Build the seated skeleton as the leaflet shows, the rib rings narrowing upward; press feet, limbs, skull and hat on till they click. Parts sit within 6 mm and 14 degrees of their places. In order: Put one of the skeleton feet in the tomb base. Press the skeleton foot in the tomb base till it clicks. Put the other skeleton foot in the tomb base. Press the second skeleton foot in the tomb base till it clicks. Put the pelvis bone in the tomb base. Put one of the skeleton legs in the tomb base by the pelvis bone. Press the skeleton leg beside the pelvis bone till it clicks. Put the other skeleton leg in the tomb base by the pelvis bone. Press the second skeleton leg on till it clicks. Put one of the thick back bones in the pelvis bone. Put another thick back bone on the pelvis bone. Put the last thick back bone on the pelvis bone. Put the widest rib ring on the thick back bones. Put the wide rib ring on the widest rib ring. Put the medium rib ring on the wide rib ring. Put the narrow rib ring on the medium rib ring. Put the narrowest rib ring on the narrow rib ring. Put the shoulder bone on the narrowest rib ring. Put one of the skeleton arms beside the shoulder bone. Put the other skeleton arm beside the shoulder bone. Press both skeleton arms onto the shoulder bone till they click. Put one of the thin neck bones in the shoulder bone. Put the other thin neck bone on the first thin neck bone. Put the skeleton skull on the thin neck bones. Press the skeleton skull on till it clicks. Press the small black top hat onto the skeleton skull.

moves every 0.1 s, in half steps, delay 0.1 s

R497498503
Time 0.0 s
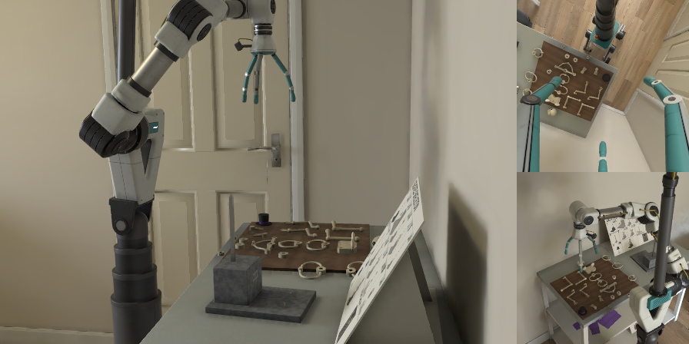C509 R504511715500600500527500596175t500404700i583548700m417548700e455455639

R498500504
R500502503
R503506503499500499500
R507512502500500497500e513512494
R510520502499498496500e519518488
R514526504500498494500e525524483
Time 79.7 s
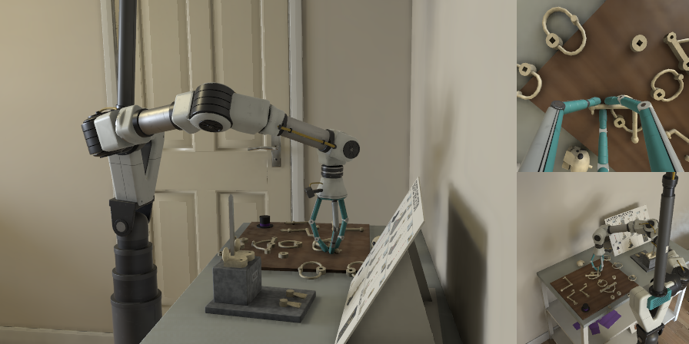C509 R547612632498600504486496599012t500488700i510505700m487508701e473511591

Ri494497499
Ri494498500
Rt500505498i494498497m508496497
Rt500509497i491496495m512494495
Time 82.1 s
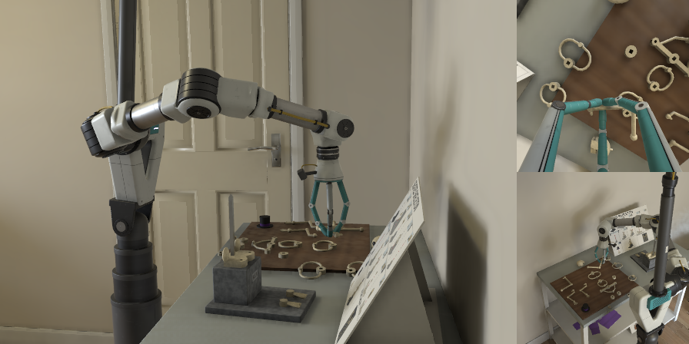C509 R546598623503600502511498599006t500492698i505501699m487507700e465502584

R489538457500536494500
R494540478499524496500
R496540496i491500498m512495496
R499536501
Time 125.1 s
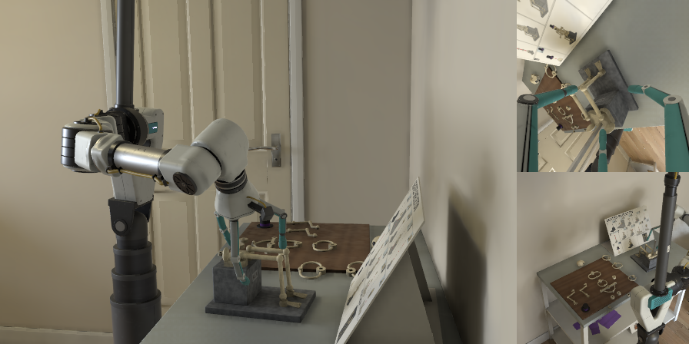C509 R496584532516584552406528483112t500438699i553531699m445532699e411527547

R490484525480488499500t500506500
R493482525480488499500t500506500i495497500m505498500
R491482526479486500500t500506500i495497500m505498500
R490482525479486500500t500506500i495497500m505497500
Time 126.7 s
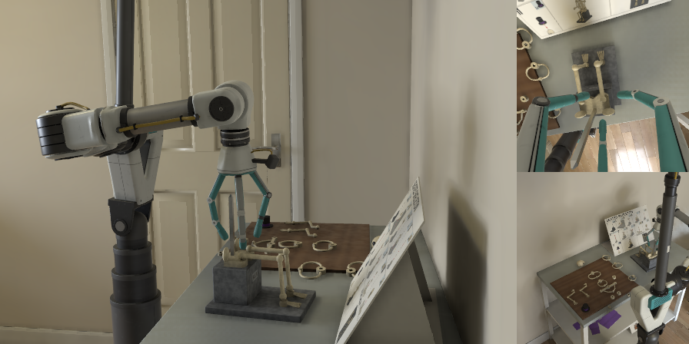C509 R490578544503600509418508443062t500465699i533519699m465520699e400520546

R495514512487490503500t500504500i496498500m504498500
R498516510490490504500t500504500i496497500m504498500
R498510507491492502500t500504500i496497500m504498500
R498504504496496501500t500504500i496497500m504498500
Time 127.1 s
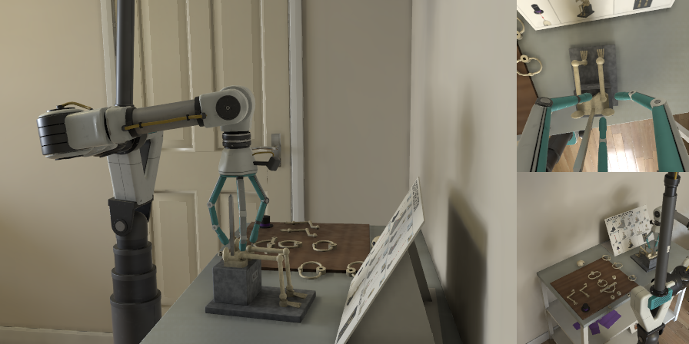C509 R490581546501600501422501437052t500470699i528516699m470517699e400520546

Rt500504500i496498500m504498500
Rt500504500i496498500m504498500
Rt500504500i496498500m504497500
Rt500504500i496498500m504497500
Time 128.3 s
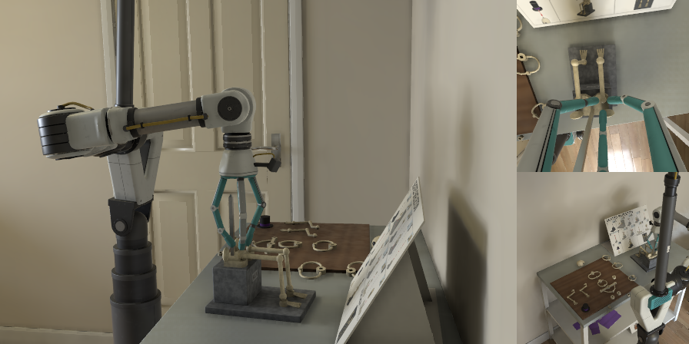C509 R490582546500600500423500437019t500485699i513508699m485509699e401520546

Rt500504500i496497500m504497500
Rt500504500i496497500m504497500
Rt500504500i496497500m504497500
Rt500504500i496498500m504498500
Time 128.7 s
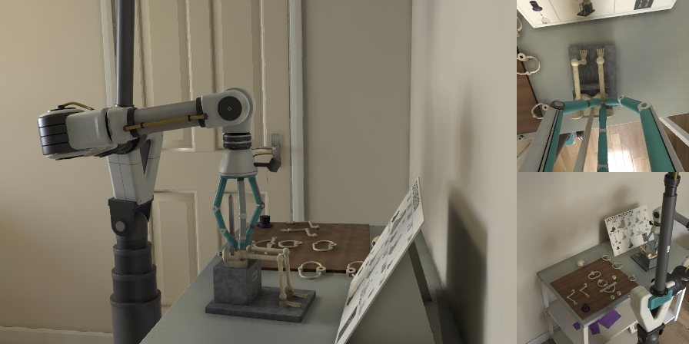C509 R490582546500600500423500437008t500491699i509505699m490506699e401520546

Rt500504500i496498500m504498500
Rt500504500i496498500m504498500
R498500504t500504500i496498500m504498500
R498508504t500501500i499499500m501499500
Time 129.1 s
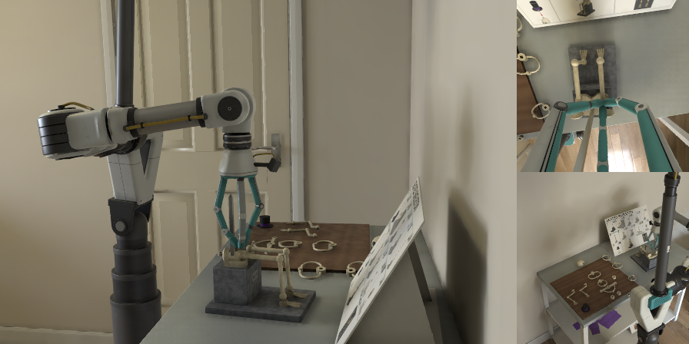C509 R490582546500600500423500437000t500494699i505503700m494504700e401520546

R497518503t500505498i493495497m507496497
R496522501
R494522500500500503500
R494524500
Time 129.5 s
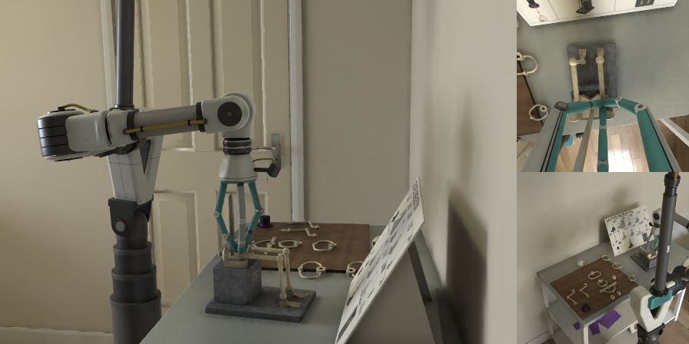C509 R489584546500600500423500437000t500495699i504503700m495503700e400521545

R494532500501500504500t500506498i492495497m508496497
R493538498t500508497i490494496m510495496
R493540498502500506500i490494497
R492540497t500507498
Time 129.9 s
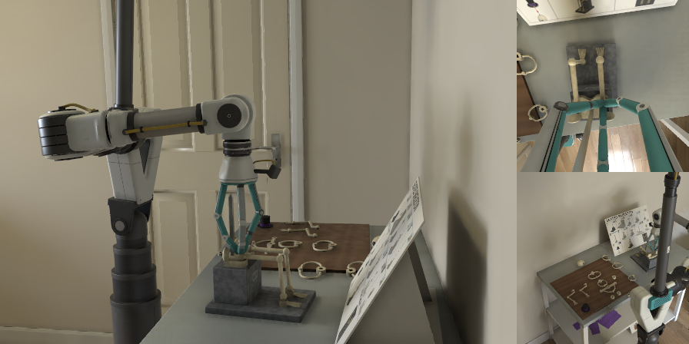C509 R490585546500600500423500437000t500495698i505504698m495503699e401521545

hold
hold
R494526500500500503500
R496512501
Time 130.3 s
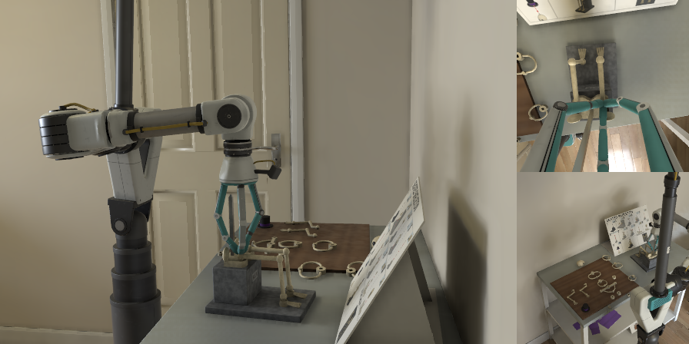C509 R490585545500600501423500437000t500495698i505504698m495503699e401521546

R497500503499500501500
R497490505500500500500e494492500
R497484505499500499500
R497478505
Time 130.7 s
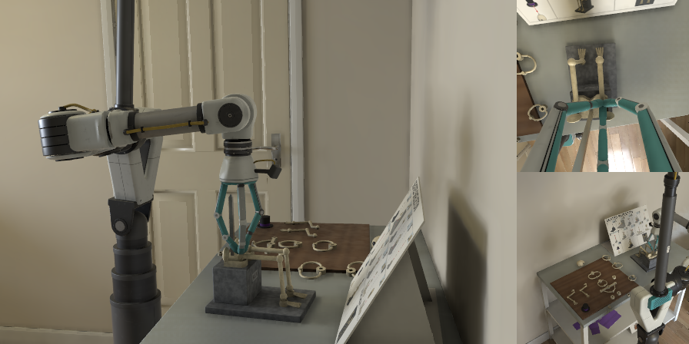C509 R489585545500600500423500437000t500495699i504503699m495503699e401521545

R498478507t500508498i489493496m510494496
R500484506t500509497i488492495m512493495
Rt500510496i486491494m513492494
Rt500511495i485491493m514492493
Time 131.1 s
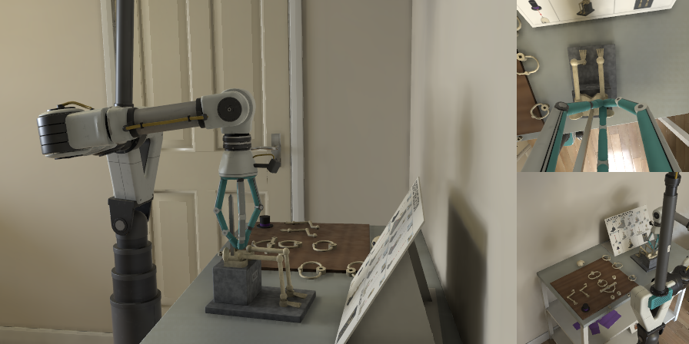C509 R490582546500600500423500437000t500495699i504503699m495503699e401520546

Rt500512495i484490493m516491493
Rt500513495i482489492m517490492
Rt500507498i490494496m509495496
R497494503t500503499i495496498m505497498
R497474503t500498500i500499499m500500499
R500448503t500487500i510505500m491505500
R500414503500498500500t500480500i517510500m484510500
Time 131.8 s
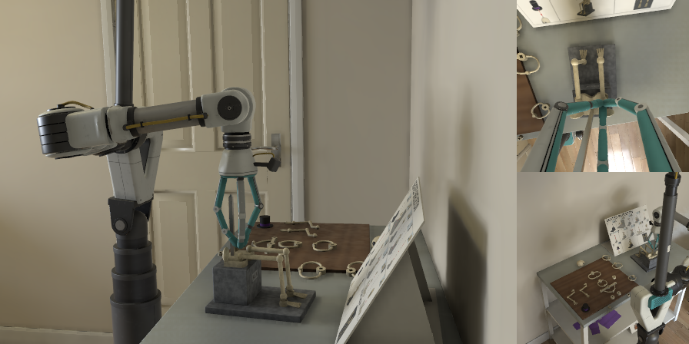C509 R489581546500600500423500437000t500494699i505503700m494503699e400519546

R500390506t500482500i517510500m484509500
R501374510500498500500t500491500i510506500
R503370519500498500500m497502500
R511384543499496501500e537458512
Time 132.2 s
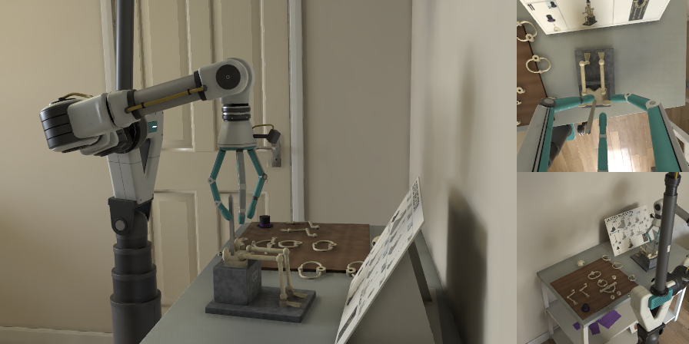C509 R490561546501600500423500436039t500474699i522513699m477513699e405513547

R518408572499496501500e539460514
R526456599499496501500e540474512
R531502614e538490509
R532542615500496500500e536500508
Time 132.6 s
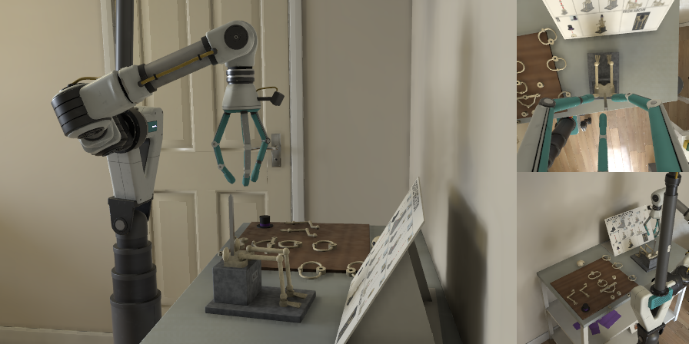C509 R493548556500600499425500434039t500474699i522513699m477513699e410508549

R531562611e535508506
R530570610503496500500
R530572607503496500500
R530574607
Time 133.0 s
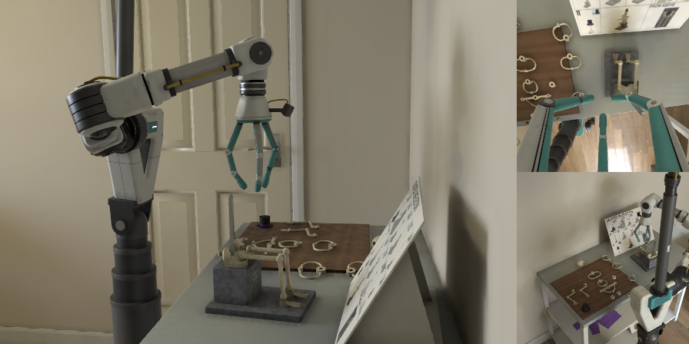C509 R499558577500600499426499433039t500474699i522513699m477513699e419509551

R529574608500496500500
R529574608500496500500
R530574610
R532574608501496499500e565516525
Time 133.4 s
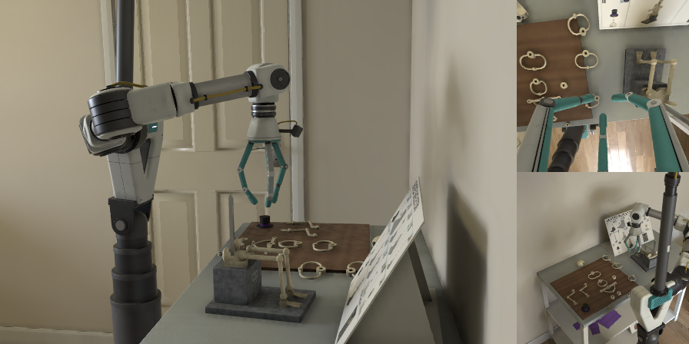C509 R504570593500600499428499431039t500474699i522513699m477513699e427511553

R530574607e566514530
R530572607501496499500
R527574607
R527578597500496500500
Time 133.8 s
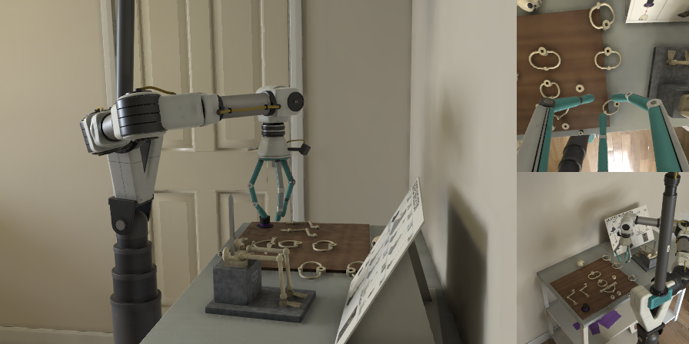C509 R510585614500600499429499429039t500474699i522513699m477513699e443514560

R523580584
R515572559
R507560532
R501538513
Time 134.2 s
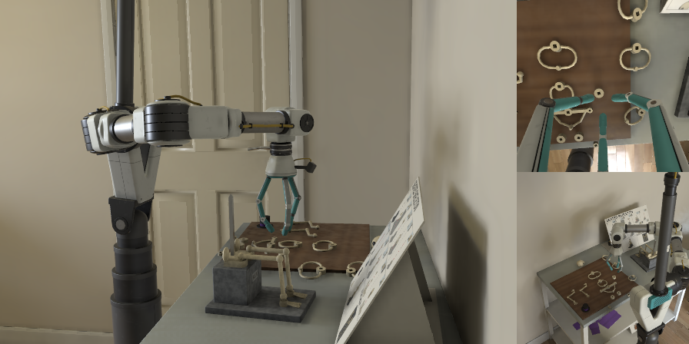C509 R514597627499600499430499428039t500474699i522513699m477513699e451518565

R498520504501500499500
hold
hold
hold
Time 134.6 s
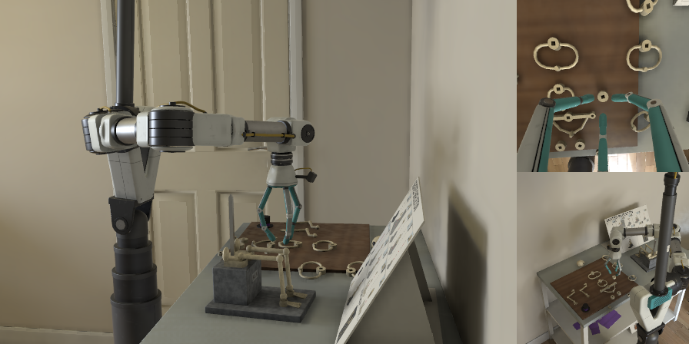C509 R514603628500600500430499428039t500474699i522513699m477513699e452521566

R499498501
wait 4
R499498501
hold
hold
R499512501
R497528503
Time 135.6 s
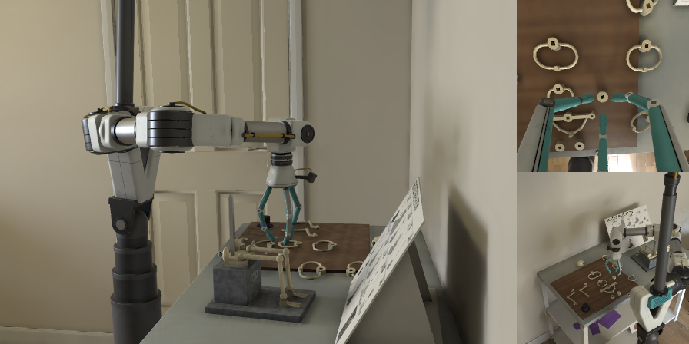C509 R514603628500600500430500428039t500474699i522513699m477513699e452521566

R497542503
R498544504e503516500
R500540503
R500534503
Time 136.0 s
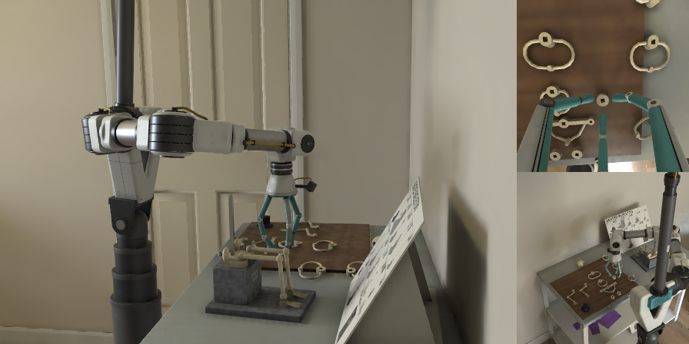C509 R514611628499600500430499428039t500474699i522513699m477513699e453524566

R500520503
hold
hold
Rt500502500i498498500m502499500
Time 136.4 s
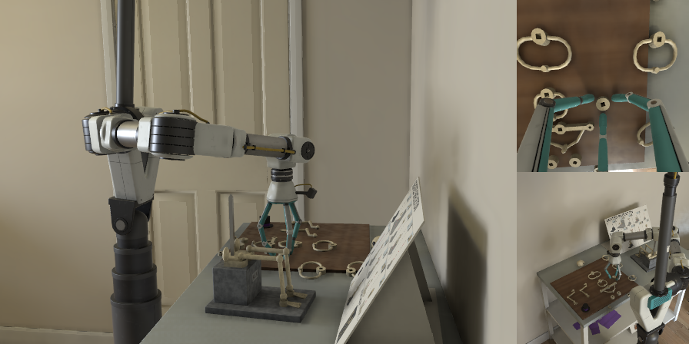C509 R514613628500600500430500428039t500474699i523514699m478513699e453525566

R499500501t500504500i496497500m504497500
hold
Rt500504500i496498500m504498500
Rt500504500i496498500m504498500
Rt500504500i496498500m504498500
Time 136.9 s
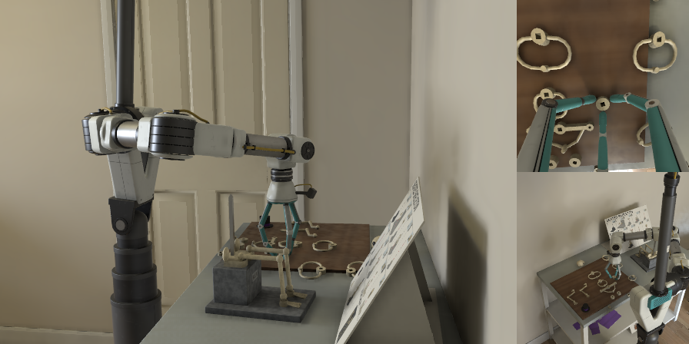C509 R514613628500600500430500428031t500478699i519511699m481511699e453525566

Rt500504500i496498500m504498500
Rt500504500i496498500m503498500
Rt500499500i501500500m504498500
Rt500503499i495497499m504497499
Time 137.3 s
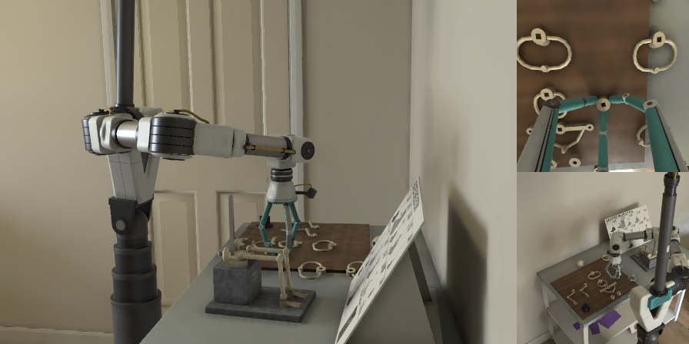C509 R514613628500600500430500428024t500482699i517510699m484509699e453525566

Rt500507498i490494497m509494497
Rt500510497i487493496m511493496
hold
Rm511494496
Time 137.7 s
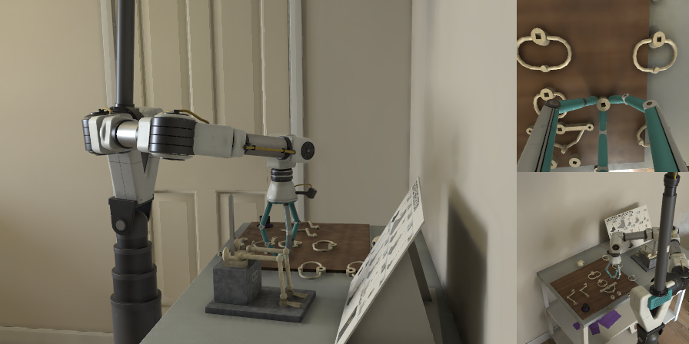C509 R514613628500600500430500428022t500483699i516510699m485508699e453525566

Ri489493496
hold
hold
R497476503
R496448498
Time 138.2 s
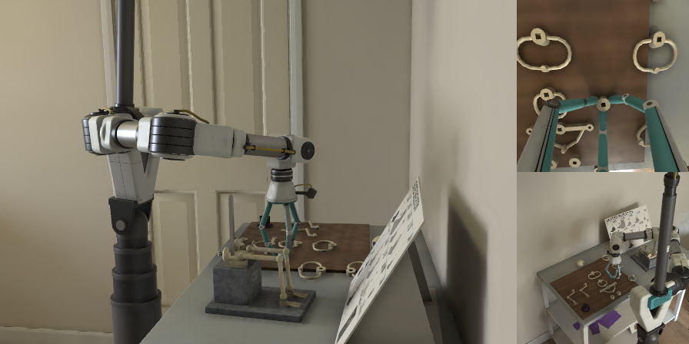C509 R514613628500600500430500428022t500483699i516510699m486508699e453525566

R491418481500504500500
R481404461500506500500
R471404434500508500500
R464410417500510500500
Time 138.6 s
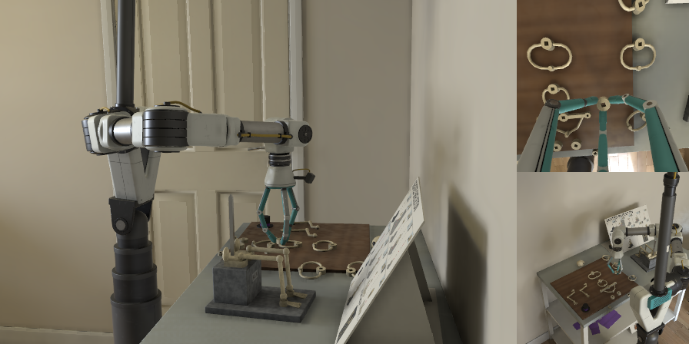C509 R512600623500600500429500430022t500483699i516510699m486508699e449521564

R459416408500510500500
R459418405499510501500e415474458
R459418405499512501500
R459418405499512501500
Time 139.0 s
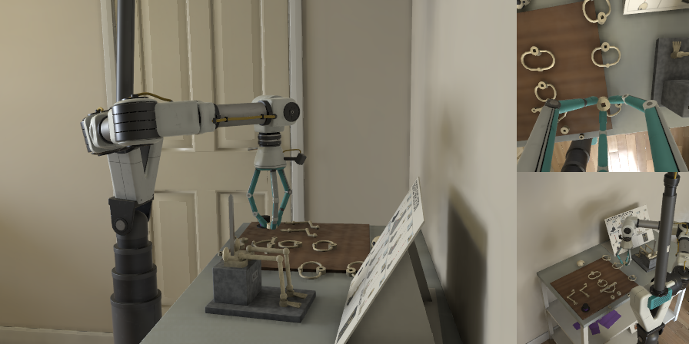C509 R506586607500600500425500434022t500483699i516510699m486508699e436516556

R459418405499512501500
R459418405500512500500
R459420405499512501500i489492496m511495496
R459420405499510501500
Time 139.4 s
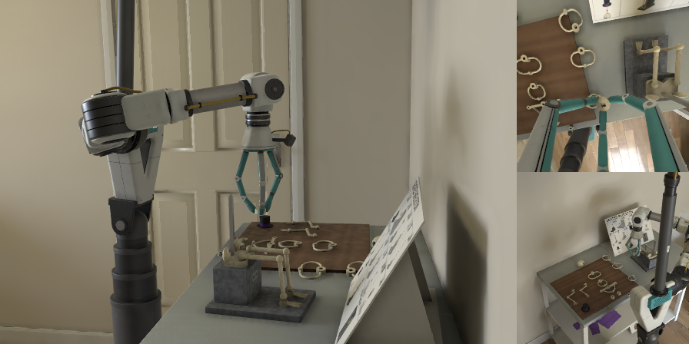C509 R499572590500600500420500440022t500483699i516510699m486508699e422513551

R458420407499510501500e441488488
R459418408500510500500e447486491
R458418407500512500500
R459420405499510501500
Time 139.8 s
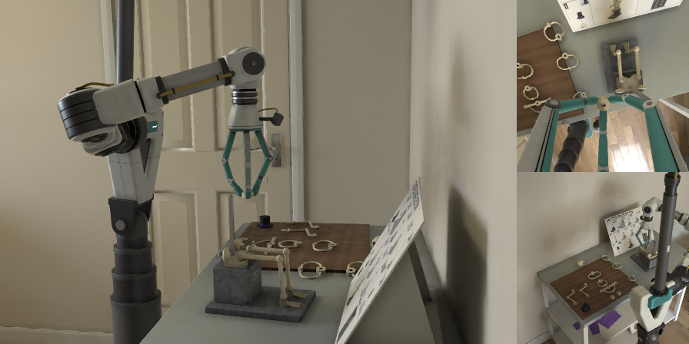C509 R492558573500600500416500445022t500483699i516509699m486509699e411511548

R460430407499510501500
R464444414497508500500
R472480442497506500500
R483512469
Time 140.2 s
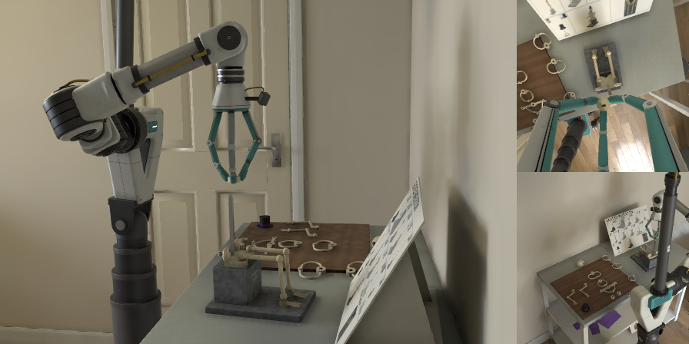C509 R486547557500600500413500450022t500483699i516509699m486509699e405510548

R494524490499502501500
hold
hold
hold
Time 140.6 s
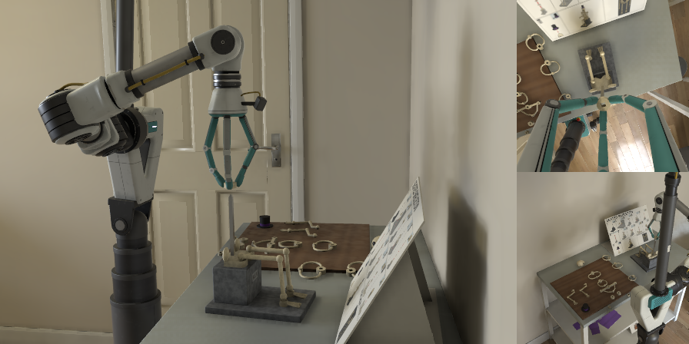C509 R484550554500600500413500451022t500483699i516509699m486509699e403511547

hold
Rm510493497
hold
hold
R498504504500504500500
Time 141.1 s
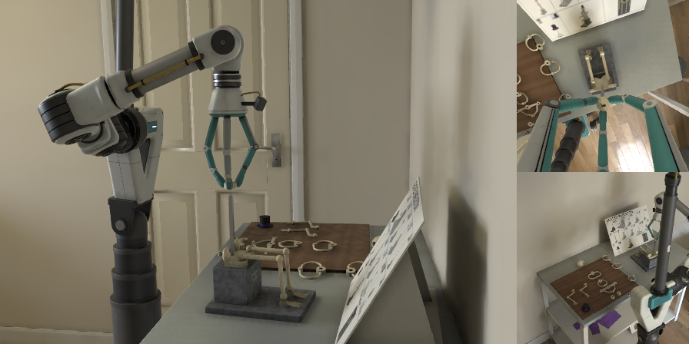C509 R484550554500600500413500451022t500483699i516509699m486508699e403511547

R500512506500506500500
R500516506
R498514504
R498516504
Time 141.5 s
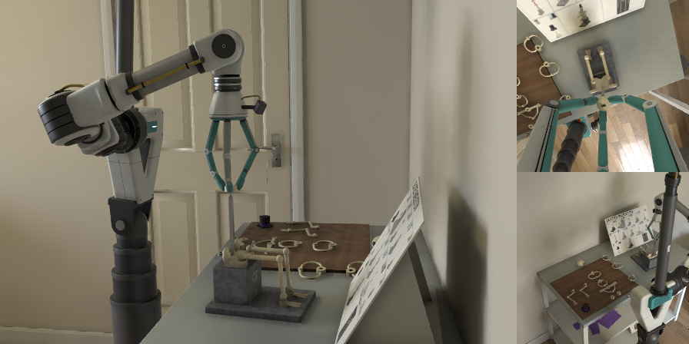C509 R485553554500600500411500454022t500483699i516509699m486508699e402512547

R497518503
R498526504
R498536504
R498558504
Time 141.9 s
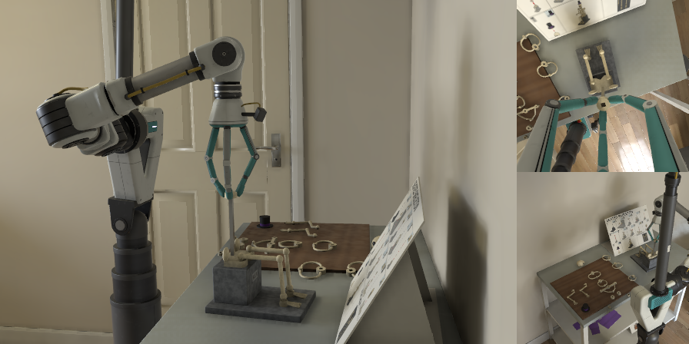C509 R485558555500600500411500454022t500483699i516509699m486508699e401514546

R497578503
R499596501e475528496
R500604503t500508498m511494496e478526496
R498600504e480524496
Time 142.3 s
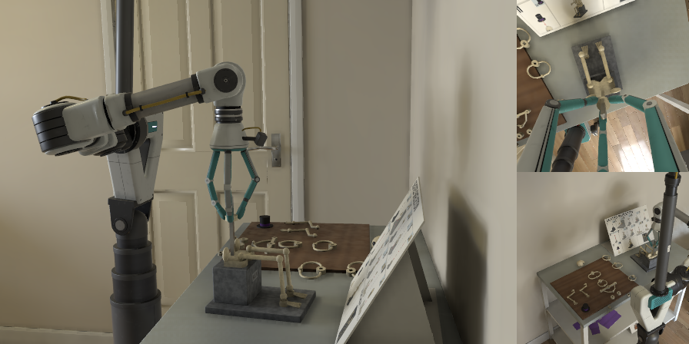C509 R485571554499600500411499454022t500483699i516509699m486508699e399517546

R498588504
R499566501
R500546503
R498524504
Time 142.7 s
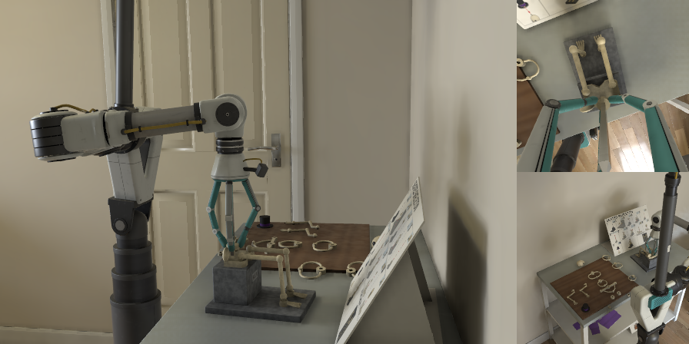C509 R485587554499600500411499454022t500483699i516509699m486508699e397521545

R498510504
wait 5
Rt500504499i494497498m505497498
Rt500501500i500500501m500500501
Rt500499500i501500500m499500500
Rt500498500i501501500m499501500
Rt500498499i502501499m498501499
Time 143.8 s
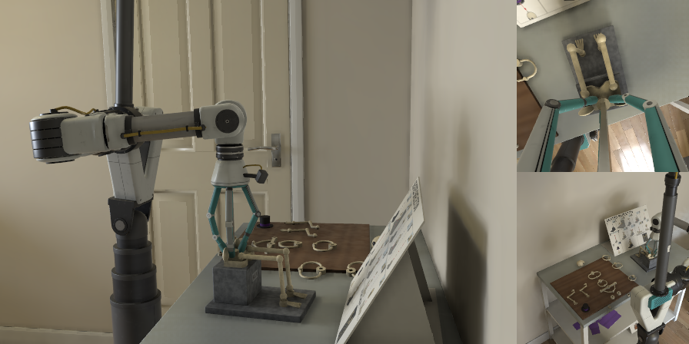C509 R485588555500600500411500454025t500481699i518510699m485509700e396522545

Rt500497500i502501500m498501500
Rt500496500i505503500m495503500
Ri503502500
Rt500497500
hold
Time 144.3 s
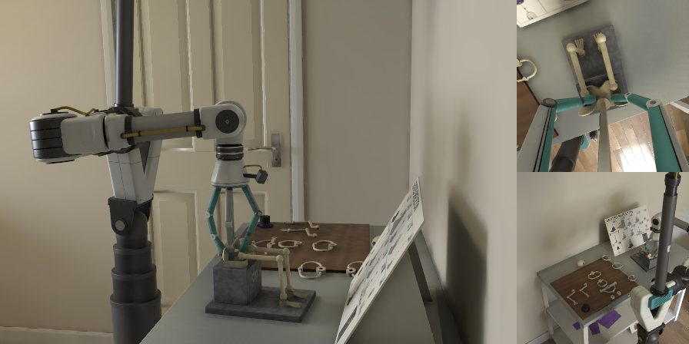C509 R485588555500600500411500454034t500477699i522512699m480512699e396522545

Rt500498501i500501501m499500500
Rt500498501
Rt500497501
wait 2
R500470503t500495500i502503500m499501500
R500440503
R500402503t500496500i501502500
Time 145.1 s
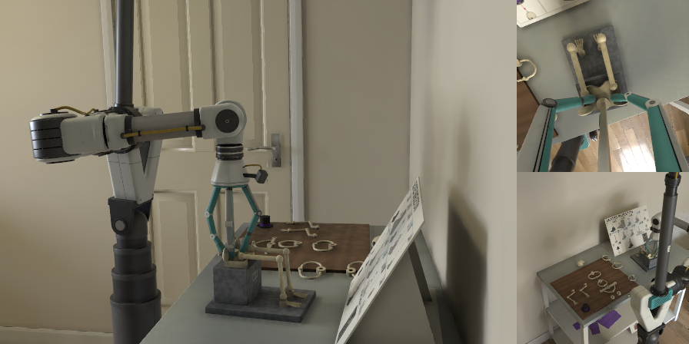C509 R484588554499600500411499454037t500475699i522512700m479512699e396522545

R497378503t500501500i499500500
R497364503t500502500i499499500
R497360505e522458507
R499362517e526454509
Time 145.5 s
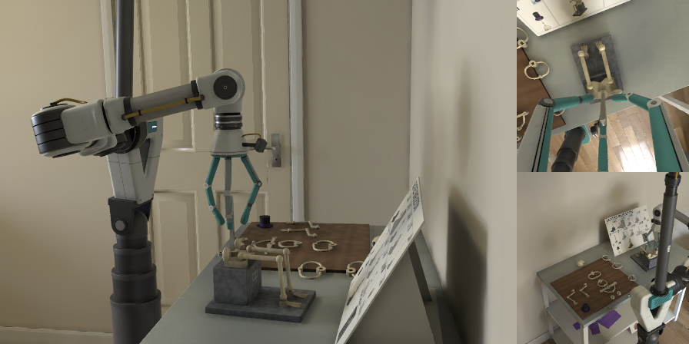C509 R485569554500600500411500454040t500473699i523514700m478513700e399518546

R499374535500498500500e528454510
R498416574500494500500
R497464609499492501500
R496506632499492501500
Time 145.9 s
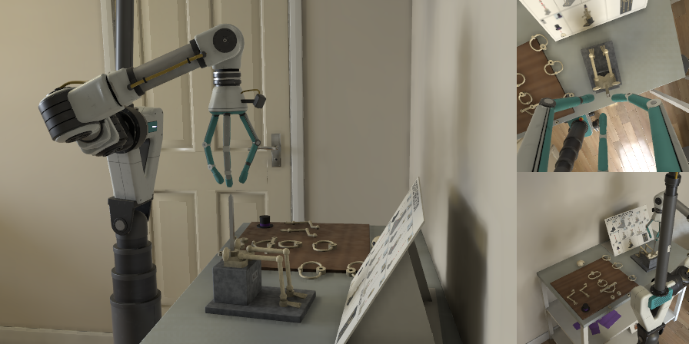C509 R485548560500600500412500453039t500474699i523513700m478513700e403510547

R496528637500492500500
R497542636500492500500e525498504
R497552633501490501500
R498560627501490501500
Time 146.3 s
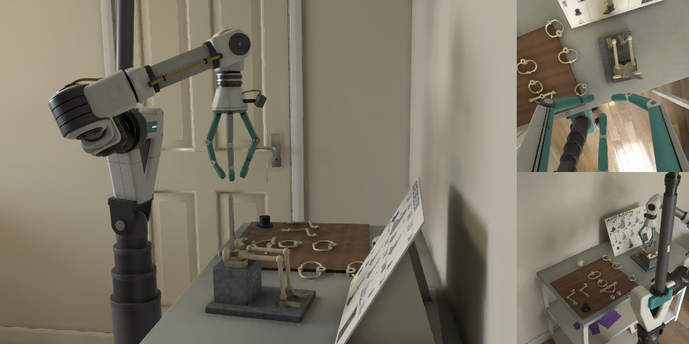C509 R484551582500600499414500448039t500474699i522513700m478513700e409509548

R496566626503490500500
R497572623503492500500
R497574620503492500500
R497576620501490499500e563506519
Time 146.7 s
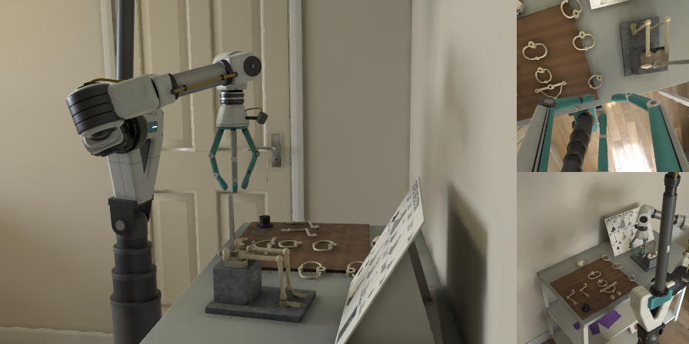C509 R484562604500600499418499443039t500474699i522513700m478513700e417509550

R498576619501490499500e568506523
R497574620501490499500e576506529
R495576619501492501500e586510537
R497576620501492501500e592516544
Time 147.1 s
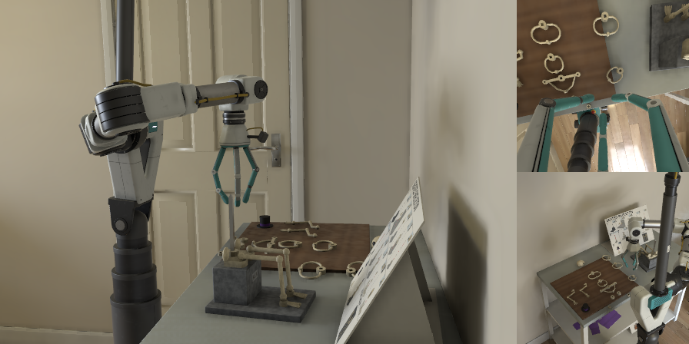C509 R484576624500600499421499439039t500474699i522513700m478513700e431509555

R497576617501492501500e593516551
R497580609501492499500
R498578595501492499500
R494576566
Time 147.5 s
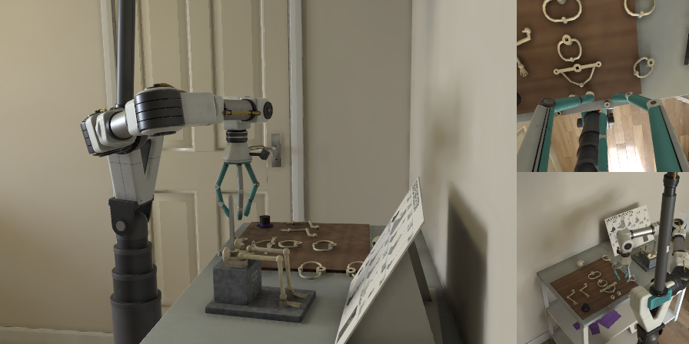C509 R484592646499600499424499435039t500474699i522513700m478513700e452512567

R496564535501496499500
R498540513
hold
hold
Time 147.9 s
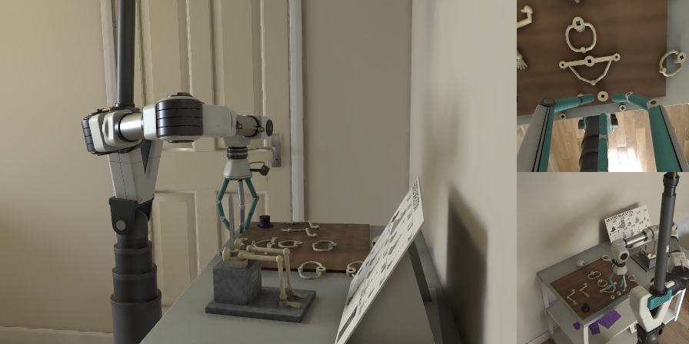C509 R483602652499600500426499433039t500474699i522513700m478513700e456516570

hold
hold
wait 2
R500514503
R500530503
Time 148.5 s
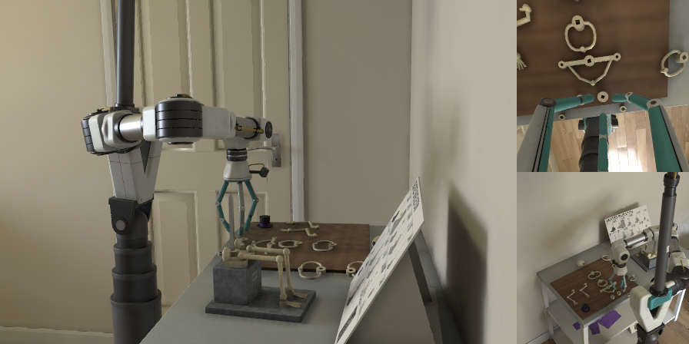C509 R483602652500600500426500433039t500474699i522513700m478513700e456517569

R498542504
R498544504500502500500
R497542503
R499536501
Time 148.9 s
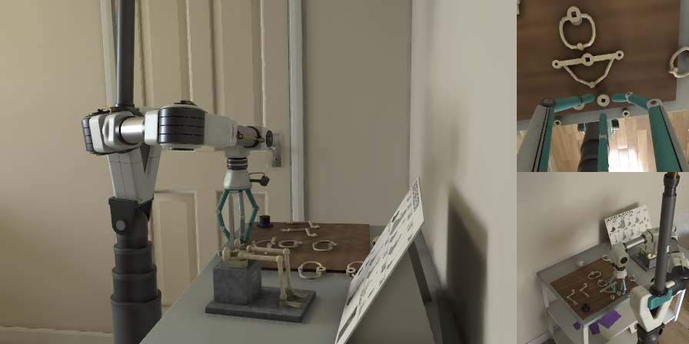C509 R483609653499600500426500433039t500474699i522513700m478513700e457520570

R499522501
hold
hold
hold
Rt500505500i496497500m504497500
